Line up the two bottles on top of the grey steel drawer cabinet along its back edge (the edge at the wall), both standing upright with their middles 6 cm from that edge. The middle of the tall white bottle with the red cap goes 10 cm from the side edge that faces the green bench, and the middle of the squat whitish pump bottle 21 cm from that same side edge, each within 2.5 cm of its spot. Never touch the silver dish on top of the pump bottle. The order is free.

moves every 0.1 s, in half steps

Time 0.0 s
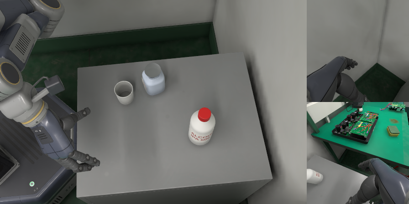C566 R456681305546583532515528405096t515488623i521606624m504606625r487607622l472604602e423668381 L409674427548587487471502404096t515512623i521394624m504394625r487393622l472396602e327691401

R498498500 L498500500
R512502503499498498500
R533508508497494495500
R561514512495488495500 L498498500
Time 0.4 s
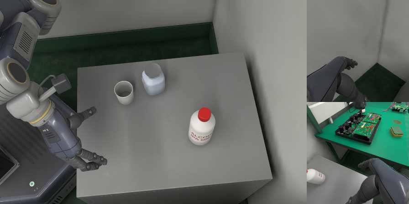C566 R461682306547582532519527405096t515488623i521606624m504606625r487607622l472604602e421667383 L409674427548587487471502404096t515512623i521394624m504394625r487393622l472396602e327691401

R584518518492484490500
R598522521489478487500
R602524522487474485500
R602524520486474482500
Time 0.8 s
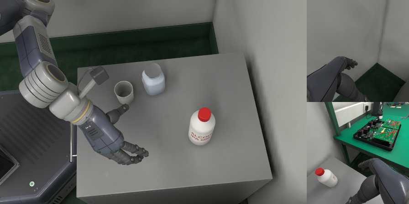C566 R480687310548581534534518408096t515488623i521606624m504606625r487607622l472604602e417668383 L409674427548587487471502404096t515512623i521394624m504394625r487393622l472396602e327691401

R604524520486474482500
R602524522487476485500
R598522521489478485500
R582518517491482488500
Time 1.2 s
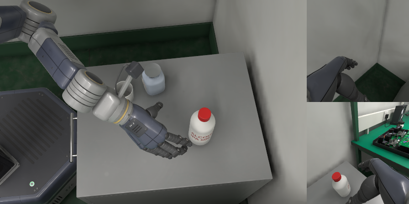C566 R505693315551578536554504416096t515488623i521606624m504606625r487607622l472604602e417673378 L409674427548587487471502404096t515512623i521394624m504394625r487393622l472396602e327691401

R561512510492490492500
R535506506495496495500
hold
R500498498500500498500
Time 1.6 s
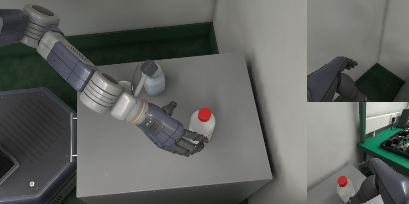C566 R512694317552578536557500418096t515488623i521606624m504606625r487607622l472604602e419674376 L409674427548587487471502404096t515512623i521394624m504394625r487393622l472396602e327691401

hold
hold
R501510502
R510524509
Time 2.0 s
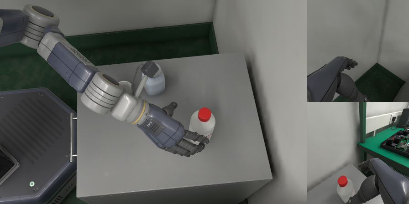C566 R512696317552578536557500418096t515488623i521606624m504606625r487607622l472604602e419674376 L409674427548587487471502404096t515512623i521394624m504394625r487393622l472396602e327691401

R519544515
R528562519
R534570522
R533568524
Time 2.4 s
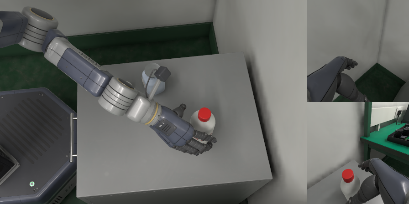C566 R519710322552578536557500418096t515488623i521606624m504606625r487607622l472604602e417675375 L409674427548587487471502404096t515512623i521394624m504394625r487393622l472396602e327691401

R526556519
R518540512
R508522508
hold
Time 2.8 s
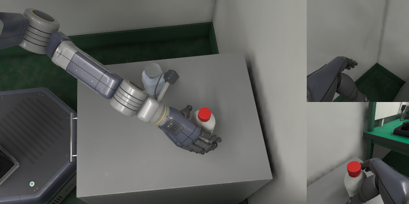C566 R523718324552578536557500418096t515488623i521606624m504606625r487607622l472604602e418675374 L409674427548587487471502404096t515512623i521394624m504394625r487393622l472396602e327691401

hold
hold
R498498500
hold
R498496500
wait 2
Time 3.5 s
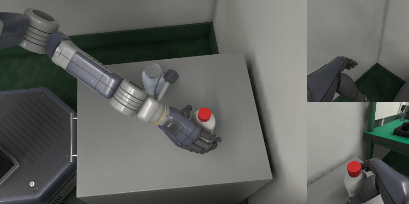C566 R523717324552578536557500418096t515488623i521606624m504606625r487607622l472604602e418675374 L409674427548587487471502404096t515512623i521394624m504394625r487393622l472396602e327691401

Rt500501500i500499500m500499500r500499500
Rt500509501i500491501m500491500r500491500l500493504
Rt500512501i500487501m500488500r500488500l500491505
Rt500515501i500486501m500488500r500488500l501491504
Rt500513500i500488500m500488500r500488500l501490504
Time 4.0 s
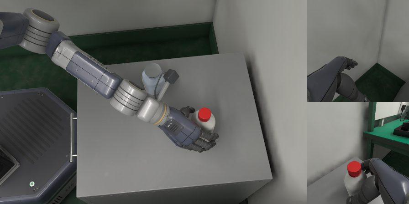C566 R523717324552578536557500418079t515500624i521592626m504595625r488595622l472596607e418675374 L409674427548587487471502404096t515512623i521394624m504394625r487393622l472396602e327691401

Rt500512500i500489500m500488500r500488500l500492502
Rt500506500i500491500m500489500r500489500l500491502
Rt500499500i500501500m500495500r500495500
Rt500501500i500500499m500501500r500496500l500494500
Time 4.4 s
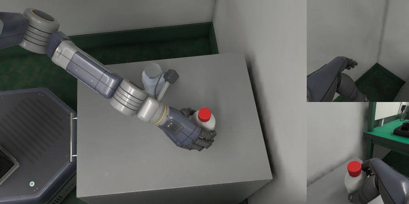C566 R523717324552578536557500418061t515507624i521584626m504583625r488582622l472585610e418675374 L409674427548587487471502404096t515512623i521394624m504394625r487393622l472396602e327691401

Rt500512500i500496500m500500499
Rt501520498i500491499m500496499
Rt501523497i500488499m500494499
Rt501520497m500493499
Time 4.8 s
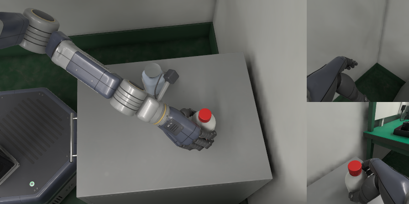C566 R523717324552578536557500418058t515512624i521584625m504584625r488580622l472581609e418675374 L409674427548587487471502404096t515512623i521394624m504394625r487393622l472396602e327691401

R496492499t501521497i499485499m500490499r500497500l500498500
R496482499e506492508
R498472500e511488513
R498464500t502522497m501492499r500497499e512486511
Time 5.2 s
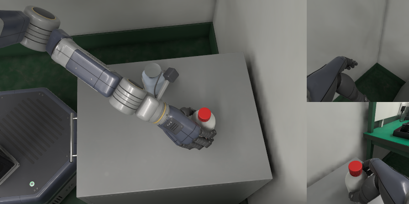C566 R523715324552578536557500418057t515511624i521583625m504583625r487578622l472579609e419674375 L409674427547587487471502404096t515512623i521394624m504394625r487393622l472396602e327691401

R498464500
R498472500
R498484500
hold
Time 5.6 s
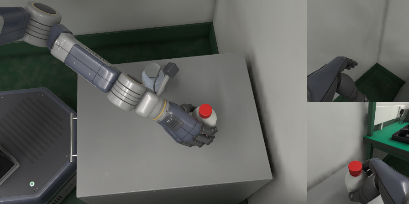C566 R523709324552578536557500418057t515511624i521583625m504583625r487578621l472579609e420672377 L409674427548587487471502404096t515512623i521394624m504394625r487393622l472396602e327691401

hold
R500496498
R516496493
R538498486500502500500
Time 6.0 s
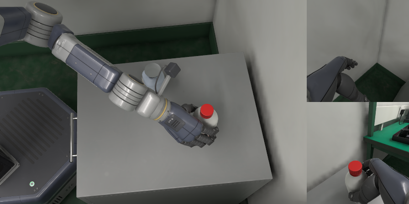C566 R524709324552578536557500418057t515511624i521583625m504583625r487578621l472579609e422672376 L409674427548587487471502404096t515512623i521394624m504394625r487393622l472396602e327691401

R565498478500506500500t501521497i500487499
R585498473500508500500
R593502471500508500500
R591508470500506498500
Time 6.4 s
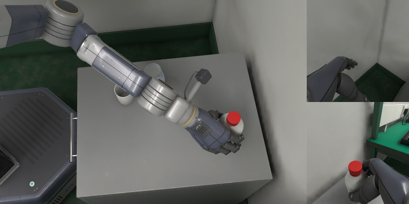C566 R542710318553578534553501415057t515511624i521583625m504583625r487577621l472579609e439665372 L409674427548587487471502404096t515512623i521394624m504394625r487393622l472396602e327691401

R573518476499504498500
R549526485
R524524493
R506520499
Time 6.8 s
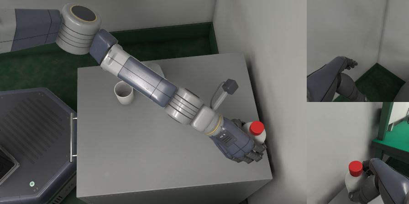C566 R554716314554578532552500414057t515511624i522583625m504583625r487577621l472579609e449661363 L409674427548587487471502404096t515512623i521394624m504394625r487393622l472396602e327691401

R498510501
hold
hold
hold
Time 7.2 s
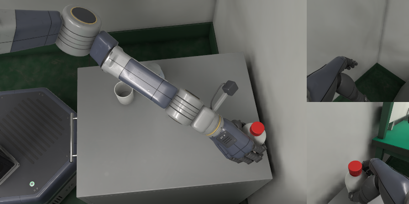C566 R554717315554578532551500414057t515511624i522583625m504583625r487577621l472579609e449661363 L409674427548587487471502404096t515512623i521394624m504394625r487393622l472396602e327691401

R498500500t500516498i499491499m500494499r500499500
Rt500505500i500497500m500498500r500499500
Rt500499500i500501500m500501500r500501500l500501500
Rt500498500i500502500m500502500r500503500l500503500
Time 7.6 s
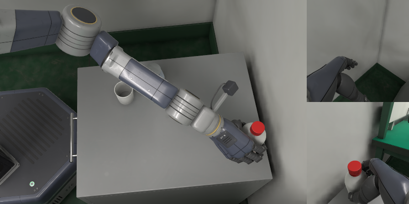C566 R554717315554578532551500414059t516509624i522583625m504583625r487577621l472579609e449661363 L409674427548587487471502404096t515512623i521394624m504394625r487393622l472396602e327691401

Rt500498500i500503500m500504500r500504500l500504500
Rt500497500i500504500m500505500r500505500l500504500
Rt499488500i500511500m500511500r500516500l500515497
Rt499488500i499512500m500511500r500517501l500516496
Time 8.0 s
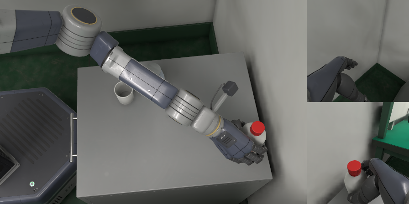C566 R554718315554578532551500414067t516506624i522588625m504588625r487583621l472584609e449661363 L409674427548587487471502404096t515512623i521394624m504394625r487393622l472396602e327691401

Rr500512500
Rr500505500
R496494499
R489484493
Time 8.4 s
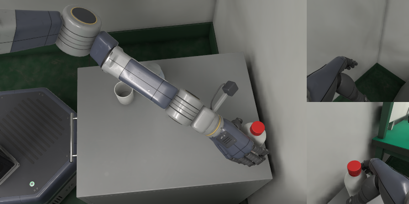C566 R554717315554578532551500414089t515495624i521598625m504598625r487598622l472599605e449661363 L409674427548587487471502404096t515512623i521394624m504394625r487393622l472396602e327691401

R478470489e494498515
R465452482
R454436477
R439432479502496500500
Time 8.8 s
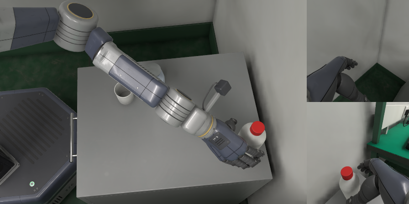C566 R547708311554578532551500414089t515495624i521598625m504598625r487598622l472599605e446662367 L409674427548587487471502404096t515512623i521394624m504394625r487393622l472396602e327691401

R426434491502490499500
R416452515502484499500
R411474539502482499500
R413496554503480497500e421540522
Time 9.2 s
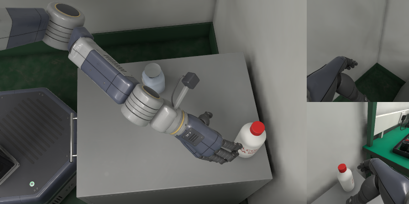C566 R530698314552577538559500419089t515495624i521598625m504598625r487598622l472599605e435668372 L409674427548587487471502404096t515512623i521394624m504394625r487393622l472396602e327691401

R417508563503478497500e411538518
R418516567504478499500e405538512
R418518567504478499500e402534508
R421518566503478497500e402524508
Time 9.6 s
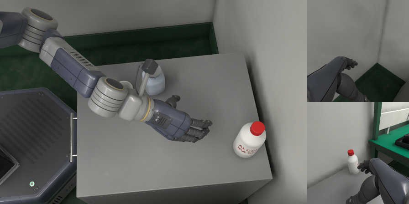C566 R512700328547575547571500430089t515495624i521598625m504598625r487598622l472599605e414676375 L409674427547587487471502404096t515512623i521394624m504394625r487393622l472396602e327691401

R421518566503478497500
R421518566504480499500
R421518566504482501500
R423518564502482500500
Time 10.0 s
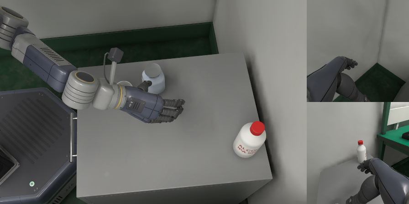C566 R496703343541573555581500441089t515495624i521598625m504598625r487598622l472599605e394676379 L409674427548587487471502404096t515512623i521394624m504394625r487393622l472396602e327691401

R426518561502484499500
R441516548502490500500
R460512532502494500500
R480506516
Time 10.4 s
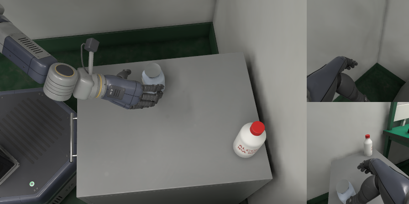C566 R483706353537572559585500447089t515495624i521598625m504598625r487598622l472599605e382669384 L408674427548587487471502404096t515512623i521394624m504394625r487393622l472396602e327691401

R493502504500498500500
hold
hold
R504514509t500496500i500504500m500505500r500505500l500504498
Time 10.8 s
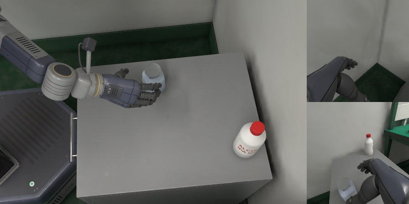C566 R482707354536572559586499448089t515495624i521598625m504598625r487598622l472599605e381668385 L409674427548587487471502404096t515512623i521394624m504394625r487393622l472396602e327691401

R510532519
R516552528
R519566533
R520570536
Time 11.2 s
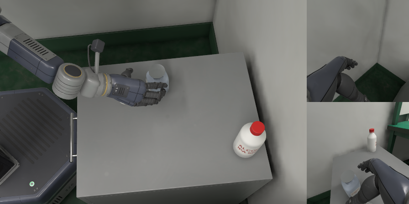C566 R486717360536572560586500448096t515491624i521603625m504603625r487603622l472602603e381669384 L409674427548587487471502404096t515512623i521394624m504394625r487393622l472396602e327691401

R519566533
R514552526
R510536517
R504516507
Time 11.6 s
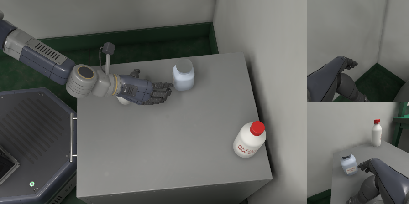C566 R489729366536572560586500448096t515491624i521603625m504603625r487603622l472602603e382672381 L409674427548587487471502404096t515512623i521394624m504394625r487393622l472396602e327691401

R500504502
hold
hold
R516498492
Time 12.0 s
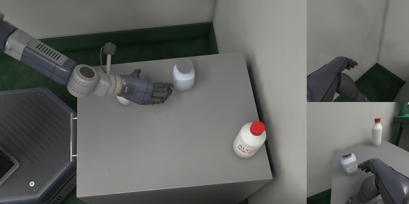C566 R490730366536572559586500448096t515491624i521603625m504603625r487603622l472602603e382672381 L409674427548587487471502404096t515512623i521394624m504394625r487393622l472396602e327691401

R537496484
R559494477500498500500
R574494481
R576498499500498500500
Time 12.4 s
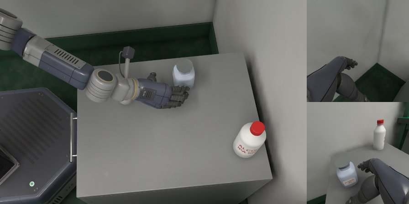C566 R504729362535572560586500449096t515491624i521603625m504603625r487603622l472602603e393676378 L409674427548587487471502404096t515512623i521394624m504394625r487393622l472396602e327691401

R566500524
R546500533
R526500531
R510498517
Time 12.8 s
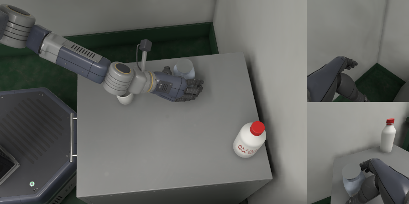C566 R513730368535572560587500450096t515491624i521603625m504603625r487603622l472602603e402676378 L409674427548587487471502404096t515512623i521394624m504394625r487393622l472396602e327691401

R503498507
hold
R498498500
Rt500506501i500498500m500496500r500496500l500497502
Rt500514501i500490500m500488500r500488500l500491504
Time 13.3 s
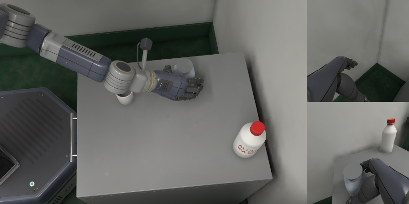C566 R513730369535572560586500450091t515494624i521600626m504601625r487601622l472601604e402676379 L409674427548587487471502404096t515512623i521394624m504394625r487393622l472396602e327691401

Ri500489500m500488500r500488500l500491504
Rt500510500i500490500m500488500r500488500l500493503
Rt500509500i500489500m500488500r500488500l500491502
Rt500498500i500489500m500489500r500490500l500490502
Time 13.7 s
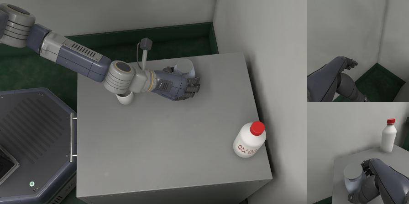C566 R513730369535572560586500450067t515506625i521587626m504587626r487586622l472590608e402676379 L409674427548587487471502404096t515512623i521394624m504394625r487393622l472396602e327691401

Rt500502500i500501500m500500499r500498500l500496501
Rt501513499i500502500m500500499
Rt501524498i500497500m500500499
Rt501522498i500492500m500495500
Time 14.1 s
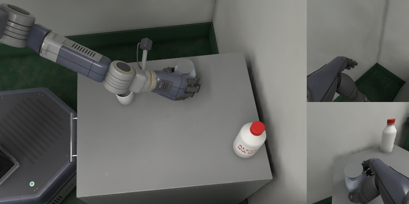C566 R513730369535572560586500450063t515510624i521587626m504589625r487584622l472586609e402676379 L409674427548587487471502404096t515512623i521394624m504394625r487393622l472396602e327691401

R498496500t501520498i500487499m500488499r500499500l500498500
R498490500m500487499r500497500l500496500
R498480500t501520498
R498468500
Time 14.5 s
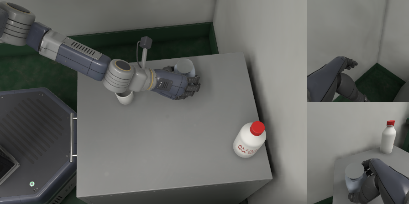C566 R513727369535572560586500450062t515509625i521585625m504588625r487582622l472583610e402675380 L409674427548587487471502404096t515512623i521394624m504394625r487393622l472396602e327691401

R498464500
R498468500
R498478500
R498488500
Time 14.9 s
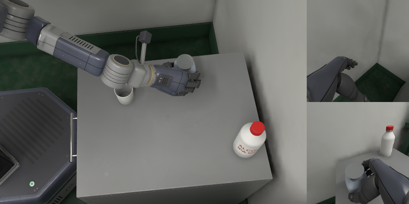C566 R513722369535572560586500450062t515509625i521585625m504587625r487581622l472582610e402673382 L409674427548587487471502404096t515512623i521394624m504394625r487393622l472396602e327691401

hold
hold
R512498491500506500500e520486511
R527498482500514500500e535478517
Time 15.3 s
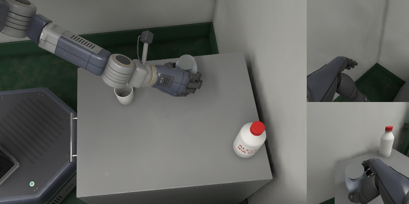C566 R515722367537572559585500447062t515509625i521585625m504587625r487581622l472582610e404671383 L409674427548587487471502404096t515512623i521394624m504394625r487393622l472396602e327691401

R539496474500524502500e544470521
R544498471500530502500e551462526
R544496469498532501500e557452528
R542498469498534501500e561442527
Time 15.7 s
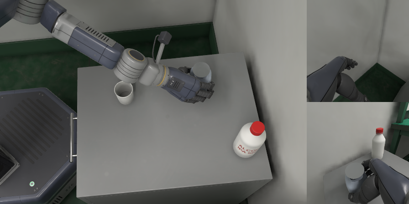C566 R525722361548573549571501430062t515509625i521585625m504587625r487581622l472582610e414664388 L409674427548587487471502404096t515512623i521394624m504394625r487393622l472396602e327691401

R541496473498534501500
R539496474498534501500
R539496474498534501500
R539498474498536501500
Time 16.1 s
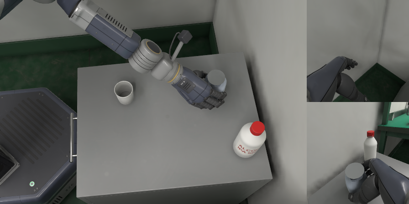C566 R535722355558574534551500414062t515509625i521585625m504587625r487581622l472582610e429649392 L409674427548587487471502404096t515512623i521394624m504394625r487393622l472396602e327691401

R541498475498534501500
R545498474500534502500
R548504470500534502500
R551510469498532500500
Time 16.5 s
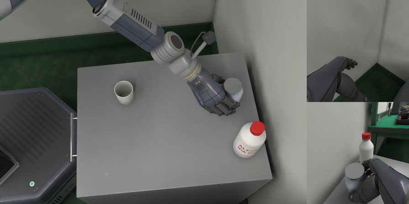C566 R546723348563575518527500404062t515509625i521585625m504587625r487581622l472582610e447636384 L409674427548587487471502404096t515512623i521394624m504394625r487393622l472396602e327691401

R542520471498522500500t500522498i499490500m501489499
R530526476500510500500
R515526487500504500500e510536465
R503518497e500532484
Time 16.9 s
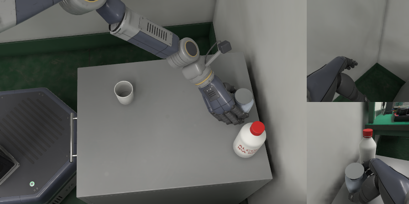C566 R552729344564575512519500402062t514509625i521585626m504587625r487581622l472582610e455641373 L409674427548587487471502404096t515512623i521394624m504394625r487393622l472396602e327691401

R498508501e495516495
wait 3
R498498500
hold
hold
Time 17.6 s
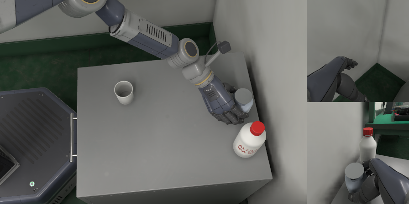C566 R552729344565575512519500402062t515509625i521585626m504587625r487581622l472582610e454643373 L409674427548587487471502404096t515512623i521394624m504394625r487393622l472396602e327691401

hold
Rt499519498i500491500m501491499
Rt500508500i500496500m500496500
Rt500499500i500501500m500501500r500501500
Rt500498500i500502500m500502500r500502500l500502500
Rt500497500i500503500m500503500r500504500
Rt500497500i500504500m500504500r500505500l501503500
Rt500490500i500510500m500510500r500515500l500514496
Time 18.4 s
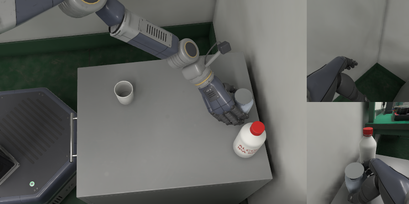C566 R552730344565575512519500402070t515505625i521588626m504591626r487585622l472585609e454643373 L409674427548587487471502404096t515512623i521394624m504394625r487393622l472396602e327691401

Rt500488500i500511500m500510500r500516500l500515495
Ri500509500
hold
hold
